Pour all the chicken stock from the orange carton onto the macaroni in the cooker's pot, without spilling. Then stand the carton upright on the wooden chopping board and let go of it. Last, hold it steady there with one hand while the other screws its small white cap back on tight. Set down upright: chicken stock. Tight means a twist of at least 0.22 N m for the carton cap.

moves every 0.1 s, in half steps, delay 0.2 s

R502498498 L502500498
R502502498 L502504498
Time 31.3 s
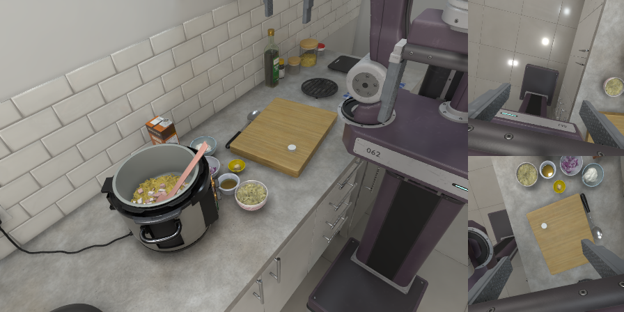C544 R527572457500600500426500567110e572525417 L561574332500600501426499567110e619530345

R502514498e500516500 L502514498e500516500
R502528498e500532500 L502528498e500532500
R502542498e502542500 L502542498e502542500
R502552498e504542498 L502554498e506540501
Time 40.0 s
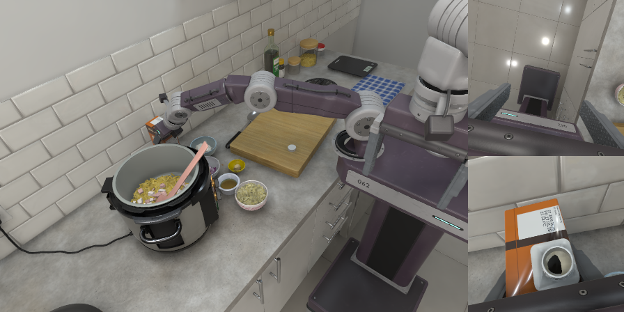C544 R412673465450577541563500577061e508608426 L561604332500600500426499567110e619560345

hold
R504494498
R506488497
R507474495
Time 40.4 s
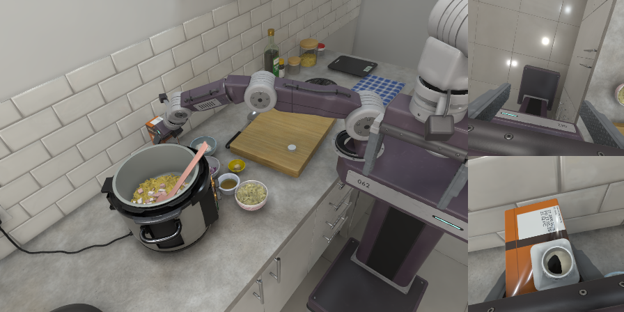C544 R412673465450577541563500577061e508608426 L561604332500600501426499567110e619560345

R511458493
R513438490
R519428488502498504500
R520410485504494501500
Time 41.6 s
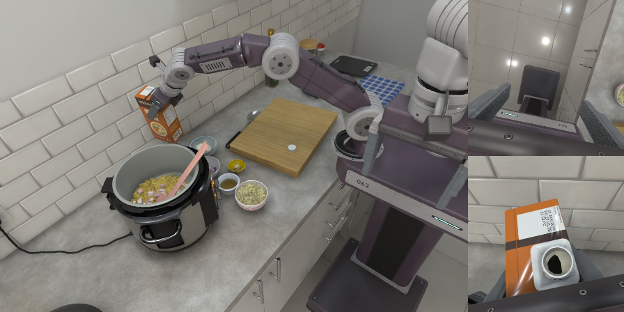C544 R419632454444574538543487589061e520581421 L561604332500600500426500567110e619560345

R513406442504468501500
R510410436500468502500
R510418430498468502500
R511430426494472503500
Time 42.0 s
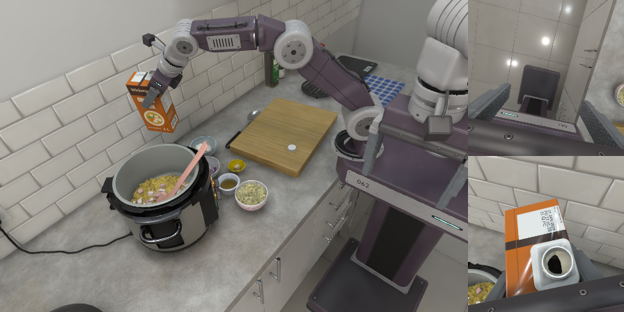C544 R421614442437573526522484596061e527574419 L561604332500600500426500567110e619560345

R511446424490474501500
R512460420486476500500
R512474416484480500500
R511488412480484498500
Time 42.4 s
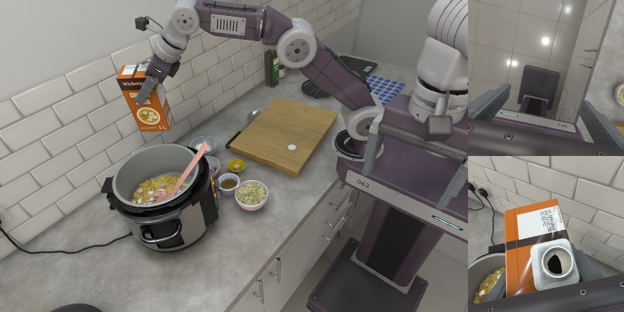C544 R423603427434575509502490599061e528573417 L561604332500600501426500567110e619560345

R513498410475486497500
R513504410475486495500
R515506409475486495500
R515506409473486497500
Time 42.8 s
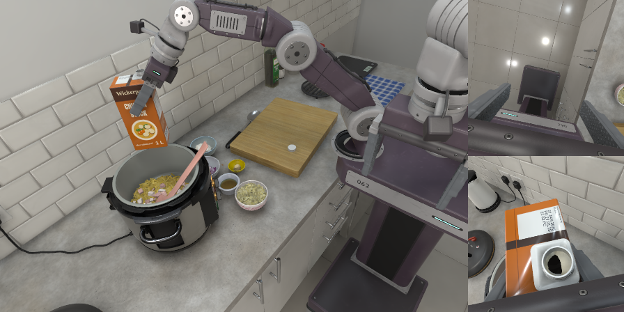C544 R424602408436576489490506599061e528573415 L561604331500600501426500567110e619560345

R515504409473488497500
R517502409475488495500
R515504411475486495500
R514502418475486495500
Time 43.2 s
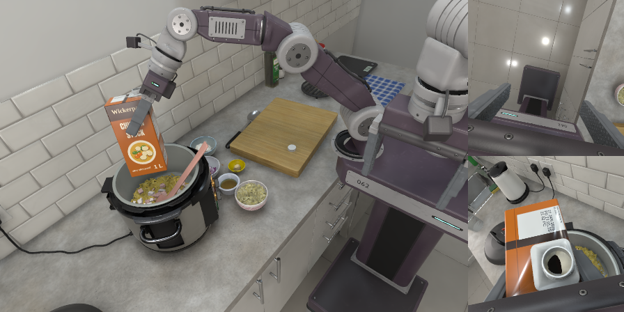C544 R426605389441575469481524595061e527573413 L561604332500600500426500567110e619560345

R513502428477490497500
R513498440482492498500
R514496452484492498500
R512494466488494497500
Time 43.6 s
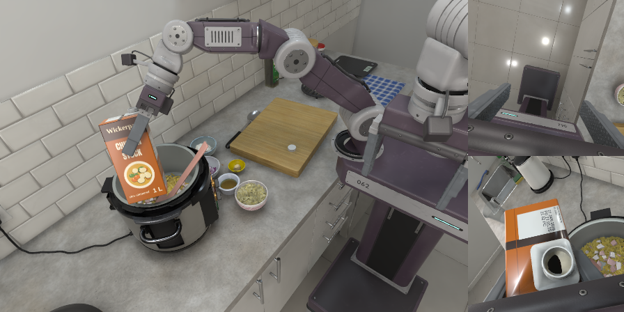C544 R427608372447571453475540588061e526575410 L561604331500600501426499567110e619560345

R507494479492498499500
R507492489
hold
hold
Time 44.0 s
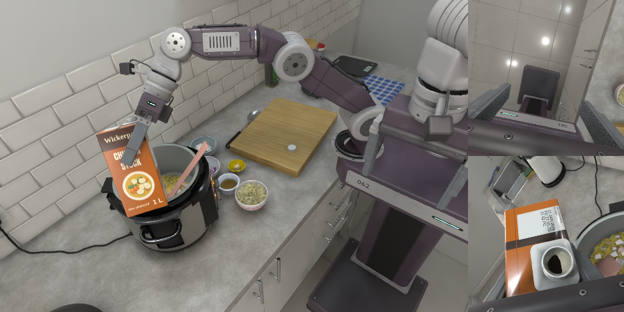C544 R428609366450568447473546585061e525576409 L561604332500600501426499567110e619560345

R506492501496498500500
R506492501
hold
hold
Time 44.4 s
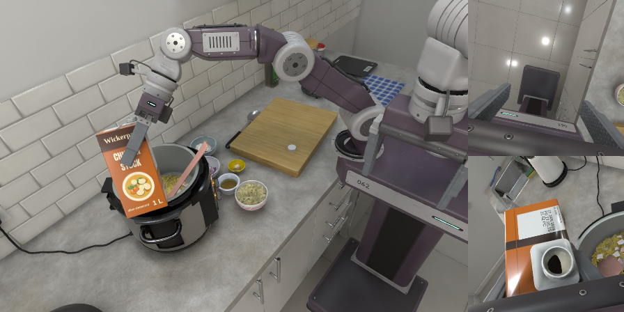C544 R428608365451568446472547584061e525576409 L561604331500600501426499567110e619560345

hold
R508490501
R510490501
R510490501
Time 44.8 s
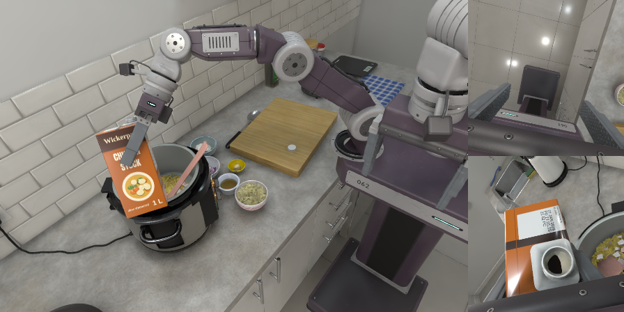C544 R428609365450568446472547584061e524577409 L561604331500600501426499567110e619560345

R508490501
hold
hold
hold
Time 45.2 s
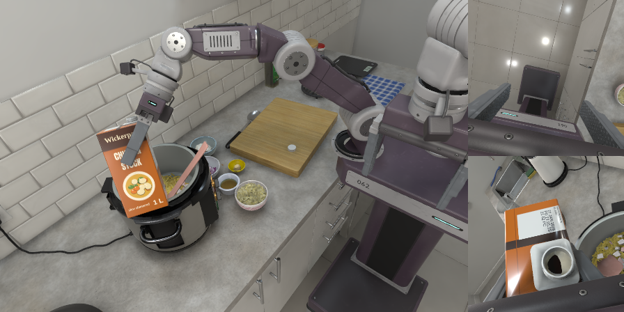C544 R429608365450568446472547584061e525576409 L561604332500600501426499567110e619560345

hold
hold
hold
R506494499496502500500
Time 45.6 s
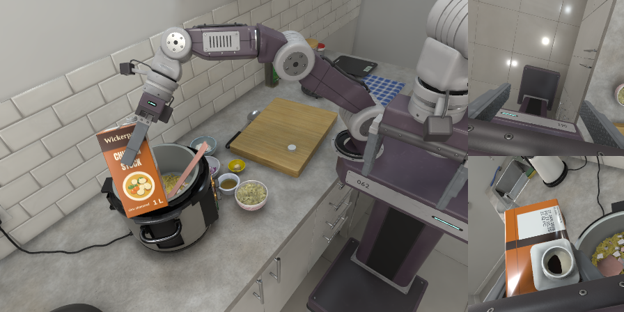C544 R428608365450568446472547584061e525576409 L561604331500600501426499567110e619560345

R506498497492504499500
R505502495488504497500
R503506496483506496500
R501510494479508495500
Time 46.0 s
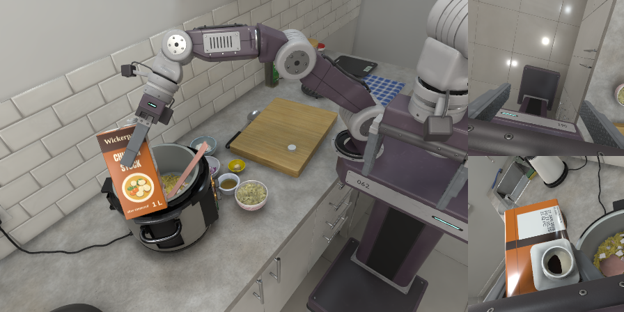C544 R428609365450566444474550583061e525575409 L561604331500600501426499567110e619560345

R501512494477508493500
R503514492477508493500
R503518492477508495500
R503522492475508495500
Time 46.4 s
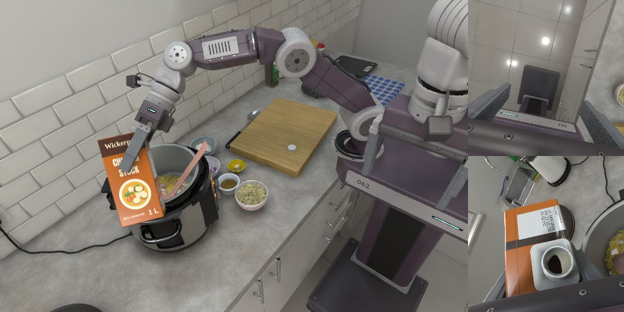C544 R427613363449560438480562576061e526575410 L561604332500600501426499567110e619560345

R503524494475506493500
R503524496475504493500
R505524495473504495500
R505522495473504495500
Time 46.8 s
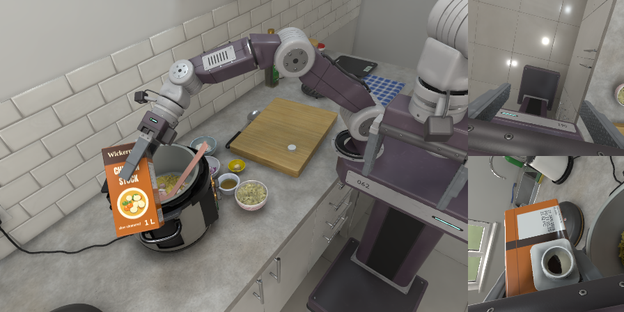C544 R426619361448551431487575565061e525575411 L561604331500600501426499567110e619560345

R505514495473502495500
R506508497473500495500
R506504499473500495500
R508500501473500495500
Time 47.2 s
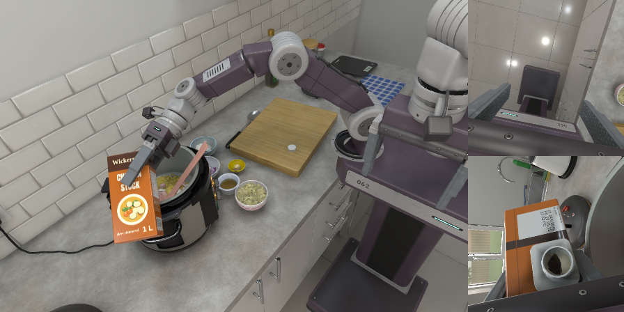C544 R426625360448539424491586550061e523578413 L561604331500600501426499567110e619560345

R506494501473500495500
R506486503473500495500
R508480503473498495500
R509476505471496495500
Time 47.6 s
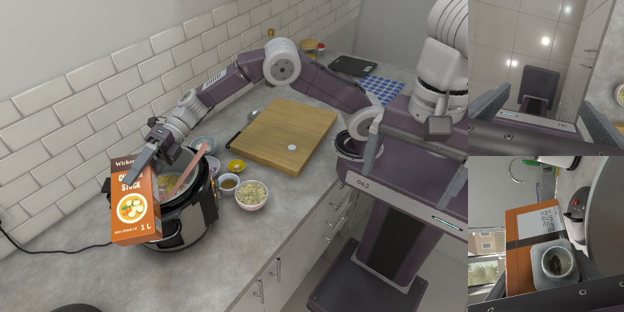C544 R426626360449526418495594533061e520582415 L561604332500600501426499567110e619560345

R509472505471496495500
R509472507473496495500
R509470507473496495500
R507470507473496495500
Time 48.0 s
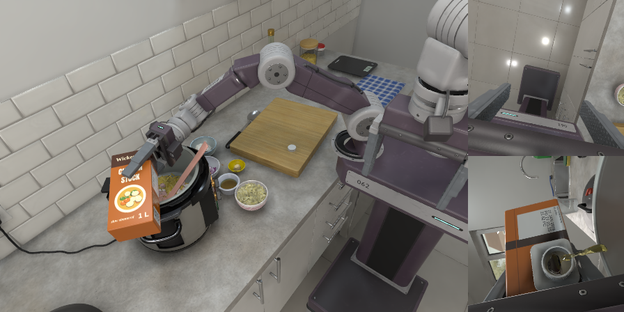C544 R426623361452512413498599515061e517585417 L561604332500600501426499567110e619560345

R509468509473496495500
R509468509473494495500
R509468511473494493500
R509470511473494493500
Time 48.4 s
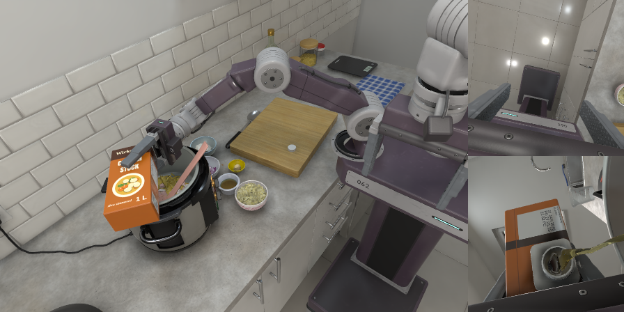C544 R427618363456497410502600496061e515589419 L561604331500600501426499567110e619560345

R509468511475492495500
R509470511475492495500
R508470513475492493500
R508474513475492491500
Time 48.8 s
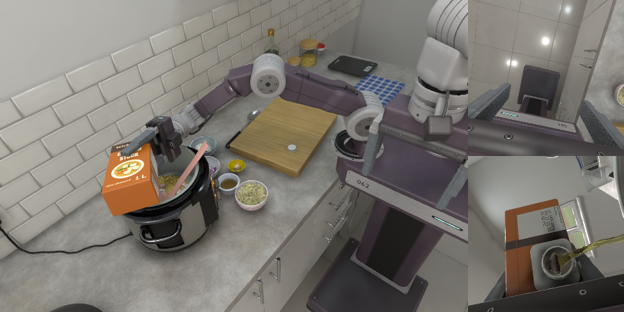C544 R428612365461484410507598479061e512593421 L561604332500600501426499567110e619560345

R510472513477490493500
R510472513477490493500
R508470513477490491500
R508468513477490491500
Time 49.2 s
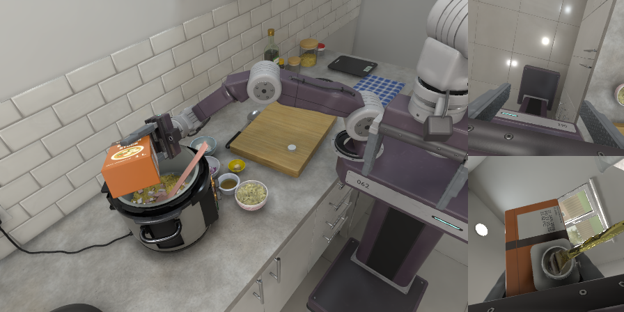C544 R429608368466471411515592464061e510599422 L561604332500600501426499567110e619560345

R508464515477488491500
R508462515479488491500
R506462515479488491500
R506464513481490492500
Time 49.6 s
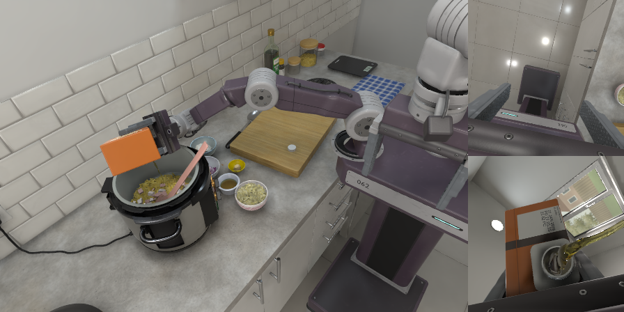C544 R429603371471459414525584452061e508604422 L561604331500600501426499567110e619560345

R505468509483492492500
R507474507487494496500
R506480503492496497500
R506486501496498499500
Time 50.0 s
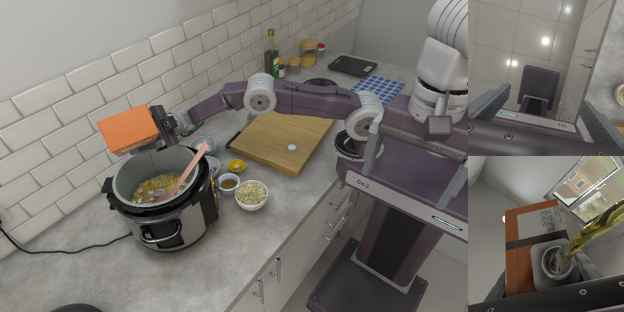C544 R429597374474450417534576444061e507608423 L561604332500600501426499567110e619560345

hold
hold
hold
hold
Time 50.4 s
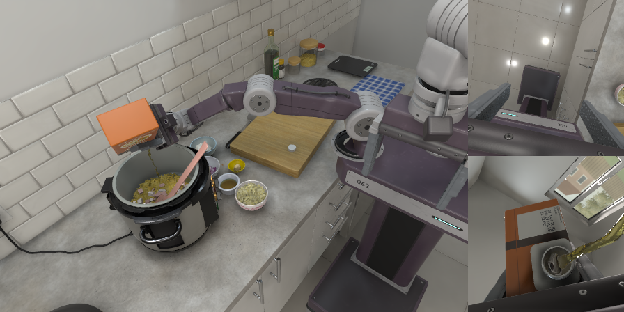C544 R430596374475449418535574443061e507608423 L561604332500600501426499567110e619560345

hold
hold
hold
hold
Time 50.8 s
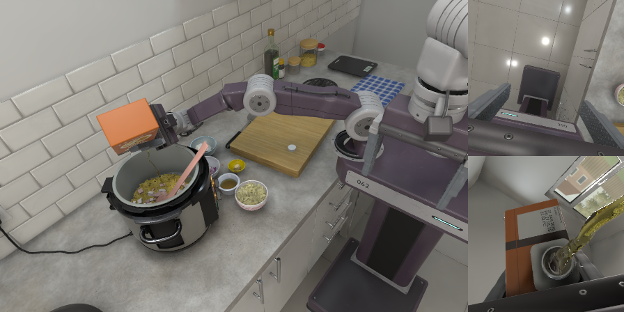C544 R430596374475449418535574443061e507608423 L561604332500600501426499567110e619560345

hold
hold
hold
hold
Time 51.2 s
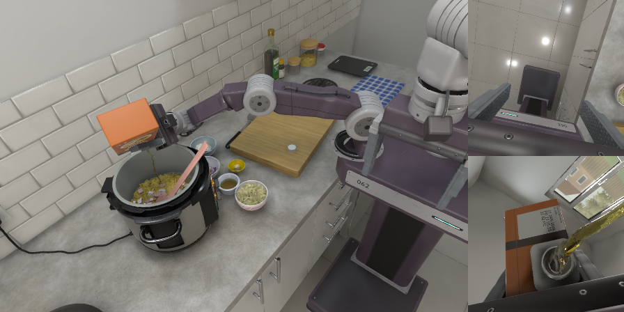C544 R430596374475449418535574443061e507608423 L561604332500600501426499567110e619560345

hold
hold
hold
hold
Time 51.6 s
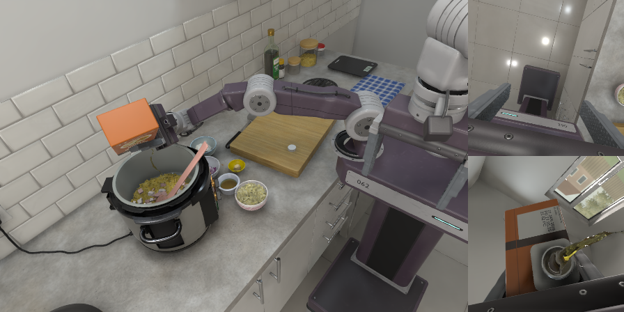C544 R430596374475449418535574443061e507608423 L561604332500600501426499567110e619560345

hold
hold
hold
hold
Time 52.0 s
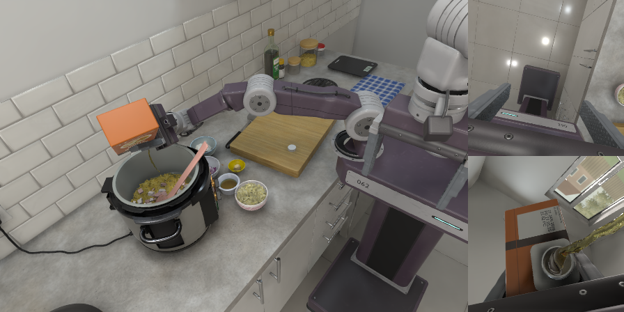C544 R430596374475449418535574443061e507608423 L561604332500600501426499567110e619560345

hold
hold
hold
hold
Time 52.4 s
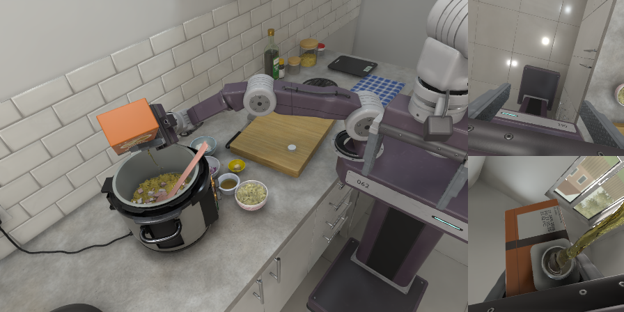C544 R430596374475449418535574443061e507608423 L561604332500600501426499567110e619560345

hold
hold
hold
hold
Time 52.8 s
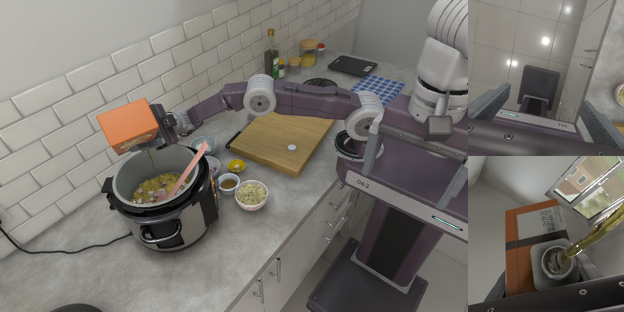C544 R430596374475449418535574443061e507608423 L561604332500600501426499567110e619560345

hold
hold
hold
hold
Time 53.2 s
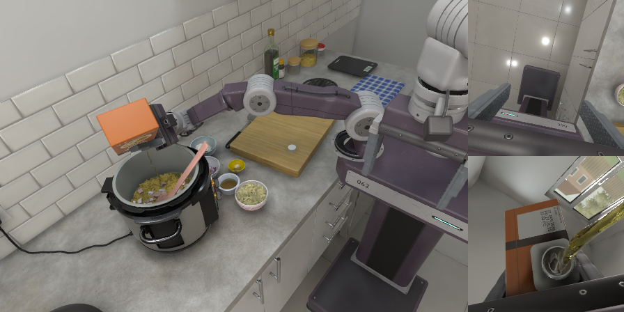C544 R430596374475449418535574443061e507608423 L561604332500600501426499567110e619560345

hold
hold
hold
hold
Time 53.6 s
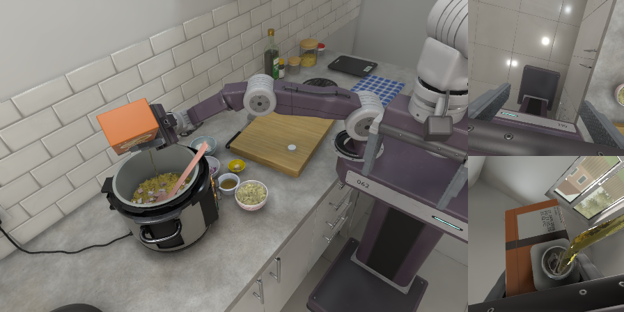C544 R430596374475449418535574443061e507608423 L561604332500600501426499567110e619560345

hold
hold
hold
hold
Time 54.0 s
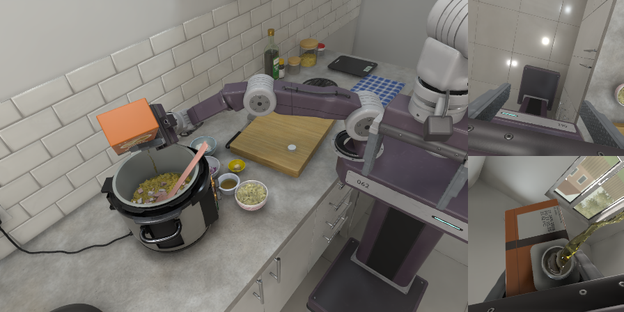C544 R430596374475449418535574443061e507608423 L561604332500600501426499567110e619560345

hold
hold
hold
hold
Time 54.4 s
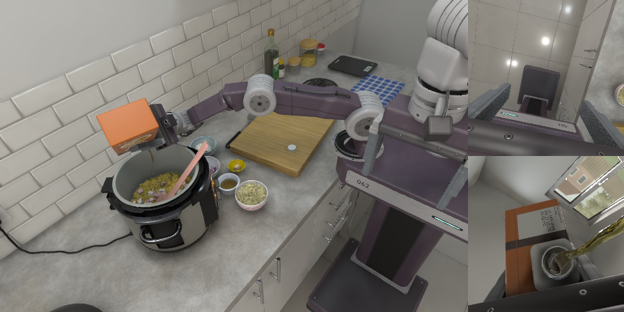C544 R430596374475449418535574443061e507608423 L561604332500600501426499567110e619560345

hold
hold
hold
hold
